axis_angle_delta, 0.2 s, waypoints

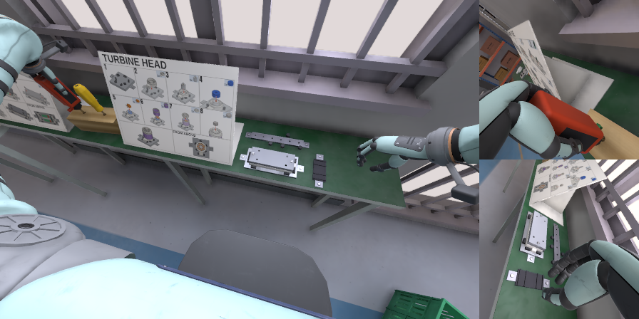R 400 -216 943, 0 0 -100, 50 86 0, 14, tips 13 27 105, 20 53 105, 6 53 105. L 462 718 954, -2 2 -100, -19 -98 -2, 40, tips 13 -12 105, 18 -65 105, 4 -64 106. Base. Head 14 52. Camera 144 20 1322, 46 15 -87, 24 -97 -4

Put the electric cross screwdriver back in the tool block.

right position: 0.0 0.0 0.0; rotation: 0.93 -0.37 0.02 0.1; gripper: 1.4; thumb: 0.0 0.0 0.0; index: 0.0 0.0 0.0; middle: 0.0 0.0 0.0
left position: 0.0 0.0 0.1; rotation: -0.34 0.30 0.89 0.1; gripper: 4.3; thumb: 0.0 0.1 0.0; index: 0.0 -0.1 0.0; middle: 0.0 -0.1 0.0
